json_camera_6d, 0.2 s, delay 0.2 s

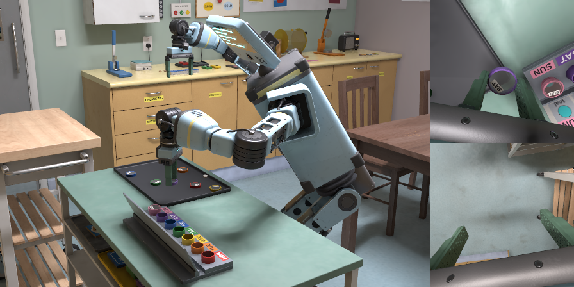R -164 -322 2298, -1 96 29, -80 17 -57, 110. L -146 121 1663, 0 96 29, -23 29 -93, 40. Base. Camera 702, 0 -96 -29
{"right": {"position": [-0.164, -0.322, 2.298], "rotation": [0.598, 0.237, -0.765, -0.801, 0.169, -0.574], "gripper": 0.110}, "left": {"position": [-0.146, 0.121, 1.663], "rotation": [0.972, 0.072, -0.222, -0.233, 0.286, -0.929], "gripper": 0.040}, "base": [0.000, 0.000, 0.000]}

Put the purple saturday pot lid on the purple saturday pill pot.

{"right": {"position": [-0.164, -0.322, 2.298], "rotation": [0.598, 0.237, -0.765, -0.801, 0.170, -0.574], "gripper": 0.110}, "left": {"position": [-0.158, 0.151, 1.569], "rotation": [0.972, 0.072, -0.222, -0.233, 0.282, -0.931], "gripper": 0.036}, "base": [0.000, 0.000, 0.000]}
